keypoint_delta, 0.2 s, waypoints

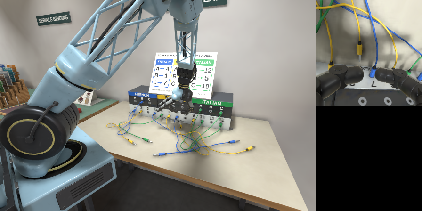R 118 386 874, -8 96 25, -96 -14 23, 16, tips 0 -21 158, 30 124 157, 0 19 160, -30 125 157. Base. Camera 501, -1 36 93, 100 2 0

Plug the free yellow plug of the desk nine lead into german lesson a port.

R507505501504499503512503499t500500500i500500500m500501500r500499501 B500500500
